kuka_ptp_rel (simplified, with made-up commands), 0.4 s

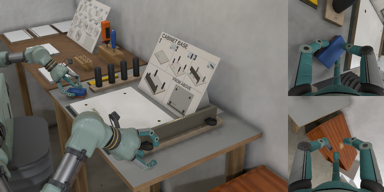R joints 63 74 -28 119 -123 93 -128, 503 -358 207, 71 28 -64, 62 -69 38, 46, tips 0 -31 147, 26 16 146, -26 15 146. L joints 110 110 -107 122 -100 63 -34, 373 467 32, 61 -30 -73, 65 -33 68, 44, tips 0 26 144, 30 -11 146, -30 -12 146. Torso joints 261. Base. Camera 270 -1214 858, 22 86 -47, 96 -27 -3

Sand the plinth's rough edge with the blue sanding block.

R: PTP_REL {A1 0.05, A2 -0.04, A3 -0.03, A4 0.00, A5 -0.04, A6 0.05, A7 0.00}
R: GRIP(46.0)
L: PTP_REL {A1 0.00, A2 -0.14, A3 1.11, A4 -0.04, A5 0.13, A6 1.09, A7 -0.08}
L: GRIP(48.6)
L: SET_thumb({thumb_x 0.0, thumb_y -3.3, thumb_z -0.6})
L: SET_index({index_x -1.6, index_y -3.2, index_z 0.7})
L: SET_middle({middle_x 2.5, middle_y -3.8, middle_z 0.0})
